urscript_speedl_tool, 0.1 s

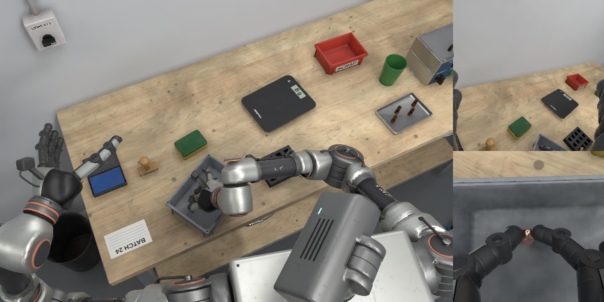R -97 1128 480, -51 77 39, 56 -4 83, 7, tips 0 -14 144, 23 77 145, 0 11 146, -23 77 145. L -292 702 419, 25 7 96, 94 -23 -23, 126, tips 0 76 145, 23 -74 147, 0 -74 147, -23 -74 147. Base. Camera 1180, 0 87 49, 100 0 0

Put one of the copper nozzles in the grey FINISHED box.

speedl(in_tool([-0.009, 0.000, 0.015, 0.00, 0.00, 0.00]), a=5) # right
rq_move(255) # right
set_thumb([0.000, -0.047, 0.015]) # right
set_index([0.000, 0.000, 0.000]) # right
set_middle([0.000, 0.050, 0.020]) # right
set_ring([0.000, 0.000, 0.000]) # right
speedl(in_tool([0.000, 0.000, 0.000, 0.00, 0.00, 0.00]), a=5) # left
rq_move(0) # left
set_thumb([0.000, 0.000, 0.000]) # left
set_index([0.000, 0.000, 0.000]) # left
set_middle([0.000, 0.000, 0.000]) # left
set_ring([0.000, 0.000, 0.000]) # left
set_base([0.000, 0.000, 0.00])
